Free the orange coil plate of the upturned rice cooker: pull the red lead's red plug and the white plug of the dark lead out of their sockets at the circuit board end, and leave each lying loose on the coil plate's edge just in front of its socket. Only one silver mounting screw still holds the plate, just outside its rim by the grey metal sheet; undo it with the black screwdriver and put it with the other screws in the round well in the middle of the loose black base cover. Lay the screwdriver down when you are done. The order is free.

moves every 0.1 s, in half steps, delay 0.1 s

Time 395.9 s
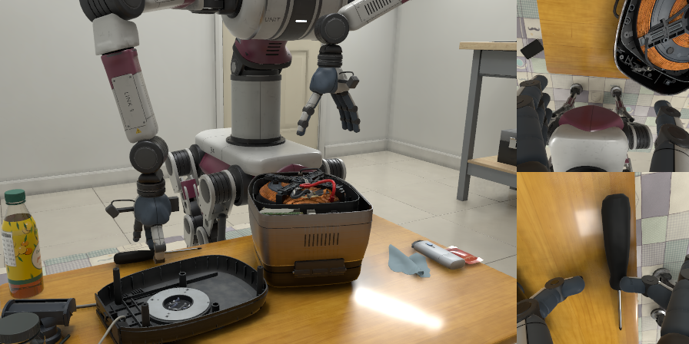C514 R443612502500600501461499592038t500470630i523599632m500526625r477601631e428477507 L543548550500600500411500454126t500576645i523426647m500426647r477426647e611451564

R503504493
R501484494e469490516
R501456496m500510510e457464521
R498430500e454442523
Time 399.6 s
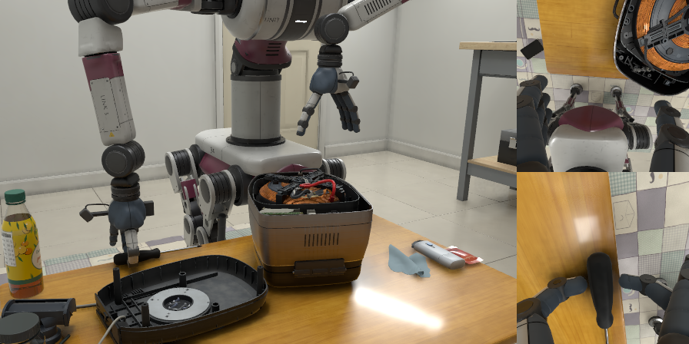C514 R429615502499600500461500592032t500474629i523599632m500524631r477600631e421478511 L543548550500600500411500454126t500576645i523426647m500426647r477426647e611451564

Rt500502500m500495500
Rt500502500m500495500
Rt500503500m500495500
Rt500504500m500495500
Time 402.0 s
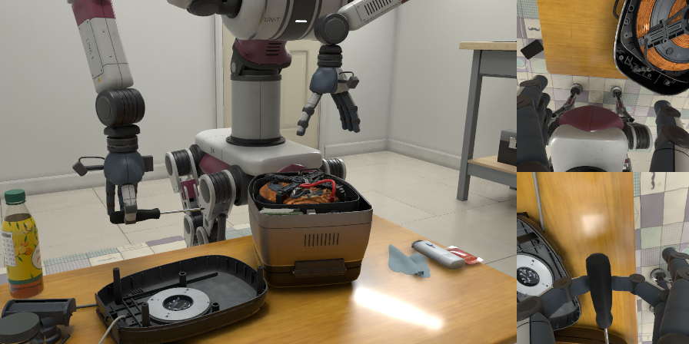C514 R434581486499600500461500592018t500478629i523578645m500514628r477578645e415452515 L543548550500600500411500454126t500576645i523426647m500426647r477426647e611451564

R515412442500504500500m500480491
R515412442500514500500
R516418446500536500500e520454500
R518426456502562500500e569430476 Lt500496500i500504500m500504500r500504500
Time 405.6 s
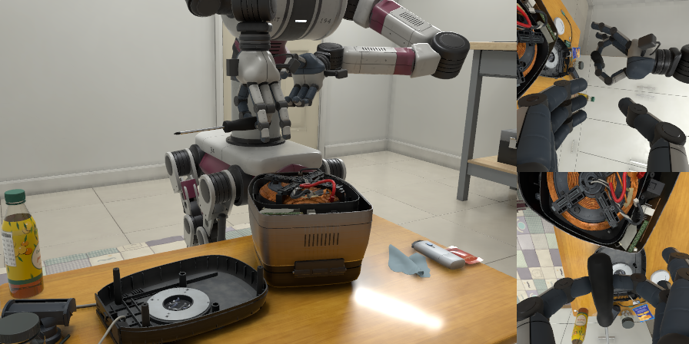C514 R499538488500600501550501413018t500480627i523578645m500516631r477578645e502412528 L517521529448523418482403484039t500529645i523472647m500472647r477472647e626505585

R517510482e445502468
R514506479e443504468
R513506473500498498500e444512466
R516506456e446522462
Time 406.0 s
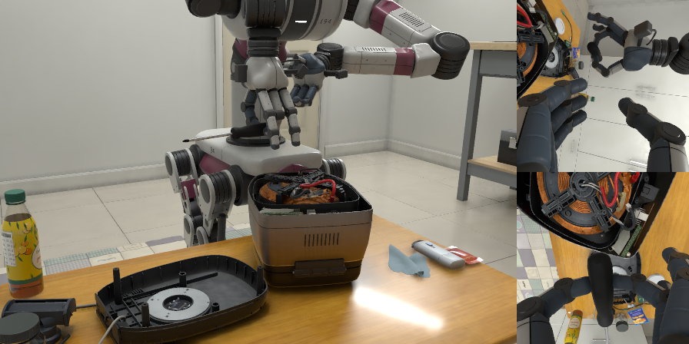C514 R503540484501600501552500415018t500480627i523578645m500516631r477578645e491413521 L517521529448523418482403484039t500529645i523472647m500472647r477472647e626506584

R517504442500502500500t500515491m500476486e443528460
R513500432500504500500e441538457
R508496425498508500500e437542457
R504488424498510500500e435544462 Le500498500
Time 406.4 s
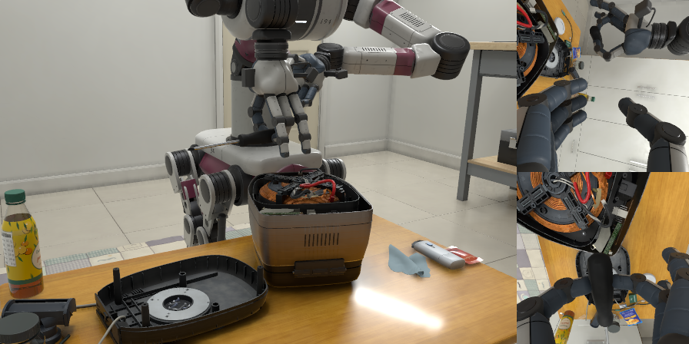C514 R506541470501600501549501413018t500480628i523578645m500516631r477578645e478421512 L517521529448523418482403484039t500529645i523472647m500472647r477472647e626505585

R497488433498512500500e443544468
R496490446500510500500e459536477
R495490462500508500500e475524487
R498494478e487512494
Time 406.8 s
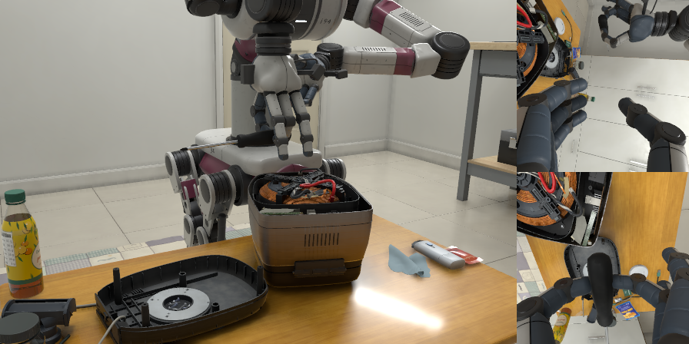C514 R506538458501600501543501410018t500480628i523578645m500516631r477578645e469428506 L517522529448523418482403484039t500529645i523472647m500472647r477472647e626505584

Re493506497
R500500498498500500500
R500500500
hold
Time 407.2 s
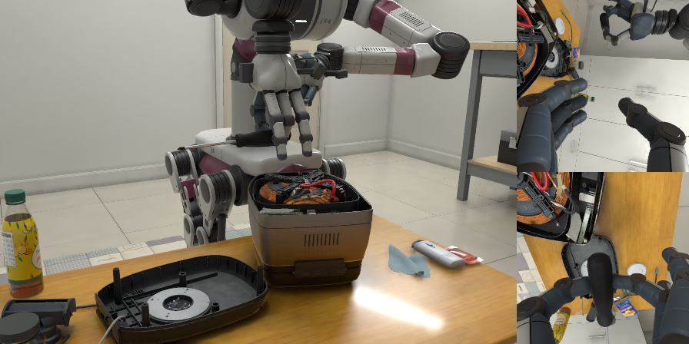C514 R506538457501600500542500409018t500480628i523578645m500516631r477578645e469429506 L517521529448523418482403484039t500529645i523472647m500472647r477472647e626505585

hold
R505494507500506500500
R509488517500512500500
R520478531500524500500t500515491m500476485
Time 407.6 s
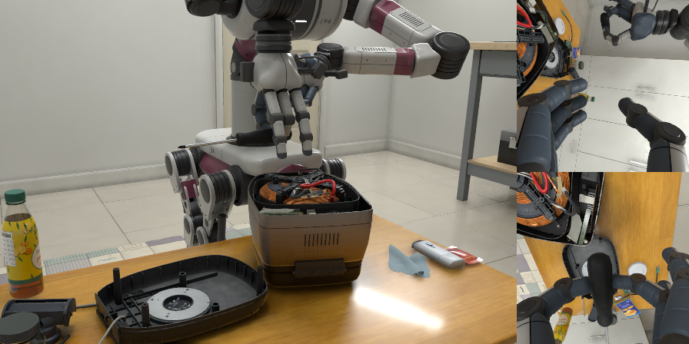C514 R507537459501600500538500408018t500480628i523578645m500516631r477578645e469427507 L517521529448523418482403484039t500529645i523472647m500472647r477472647e626505585

R529470543500534500500
R533464553500542500500
R532460559500546500500 L498500498
R524462563502548502500e506456531 L492498491496498503500
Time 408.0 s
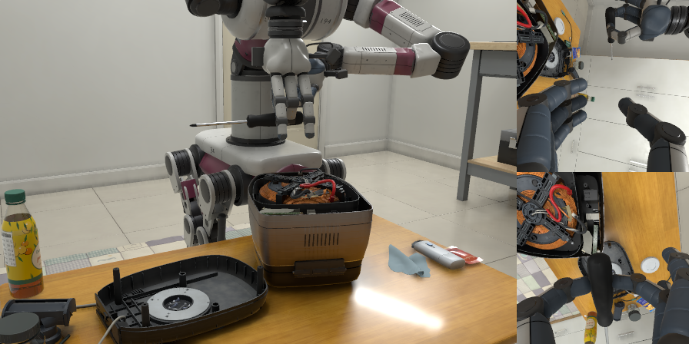C514 R513530469501600499510499400018t500480628i523578645m500516631r477578645e476416514 L516521529448523418482403484039t500529645i523472647m500472647r477472647e626505584

R515464566504548501500e427488504 L485494485493496507500
R501466567502548500500e373520484 L477492476490496510500
R489464561500550500500e371534484 L474488468486494513500
R483466558500546500500e388538491 L473486467485494515500
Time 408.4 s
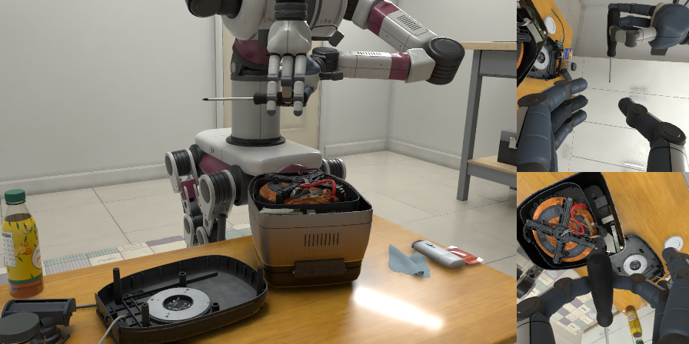C514 R513522483500600500475500403018t500480628i523578645m500516631r477578645e456417513 L512520524449514415489401490039t500529645i523472647m500472647r477472647e621511584

R480472555500542500500e406534498 L474488468487494515500
R481480540502532500500e439528500 L475490474488494512500e466536505
R488490525502520502500e464516501 L482492481490496510500
R496496513e485510499 L492498489
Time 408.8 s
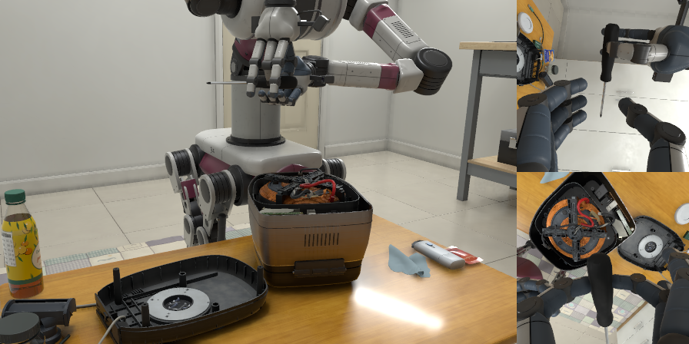C514 R510518492500600500453500412018t500480628i523578645m500516631r477578645e442423513 L508517518452501412499400499039t500529645i523472647m500472647r477472647e614518584

R499498504500502500500e498502500 L497498496
hold
hold
R500498500
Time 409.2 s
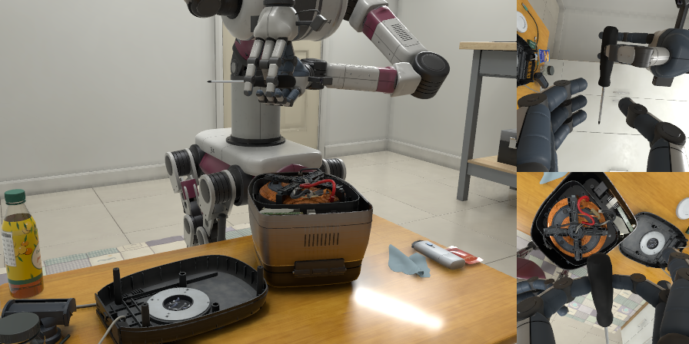C514 R510518493500600500452500412018t500480628i523578645m500516631r477578645e441423513 L507517518452500412499400500039t500529645i523472647m500472647r477472647e613518584

hold
L500500500
Rt500515492m500476484 L497500494
L493498487
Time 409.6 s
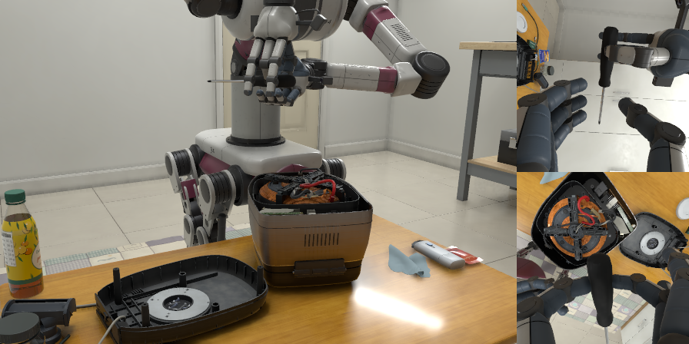C514 R510518493500600500452500412018t500480628i523578645m500516631r477578645e441423513 L507517517452500412499400500039t500529645i523472647m500472647r477472647e613518583

L486498472498498498500
L479498455497498496500
Rm500478487 L476498452497500496500
L479498457
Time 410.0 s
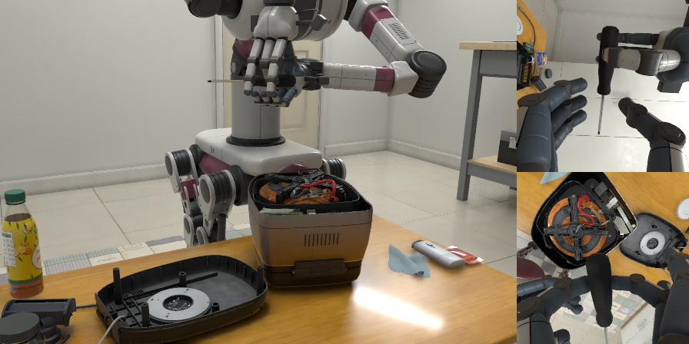C514 R510518493500600500452500412018t500479629i523578645m500514629r477578645e441423513 L503516509452500412497400502039t500529645i523472647m500472647r477472647e608517579

L483500467500500498500
L484500472
L487500476
L488498480
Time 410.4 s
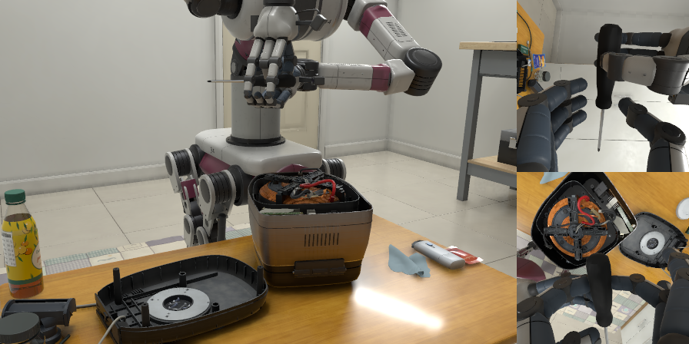C514 R510518493500600500452500412018t500479629i523578645m500514629r477578645e441423513 L500516503452500412497400502039t500529645i523472647m500472647r477472647e604515576

L493500487
L497500494
hold
hold
Lt500496500i500504500m500504500r500504500
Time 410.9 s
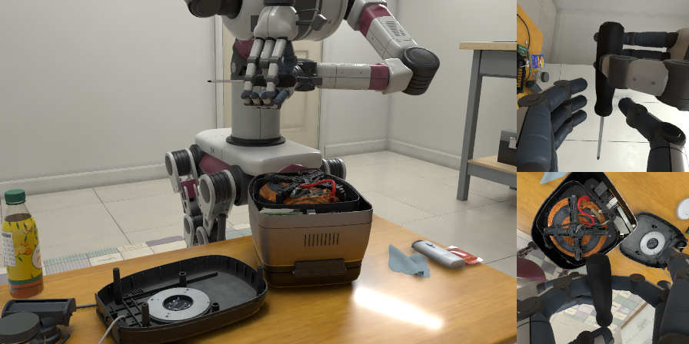C514 R510518493500600500452500412018t500479629i523578645m500514629r477578645e441423513 L499516501452500412497400502039t500529645i523472647m500472647r477472647e603515575

Lt500495500i500505500m500505500r500505500
Rt500516489m500479488 Li500505500m500505500r500505500
Lt500495500i500505500m500505500r500505500
Lt500495500i500505500m500505500r500505500
Li500505500m500505500r500505500
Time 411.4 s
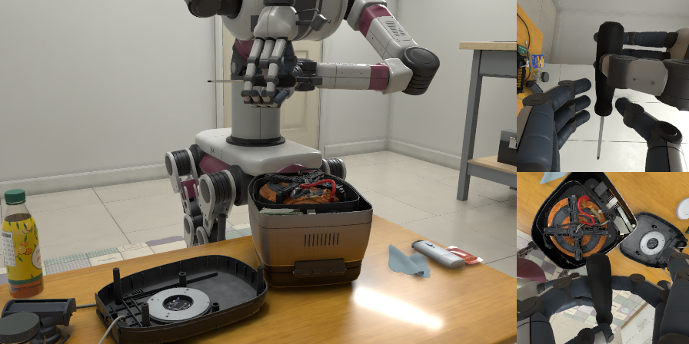C514 R510518493500600500452500412018t500479629i523578645m500515629r477578645e441423513 L499516501452500412497400502028t500524645i523478647m500478647r477478647e603515575

Lt500495500i500505500m500505500r500505500
Lt500495500i500505500m500505500r500505500
Li500505500m500505500r500505500
Lt500501500i500500499m500505500r500505500
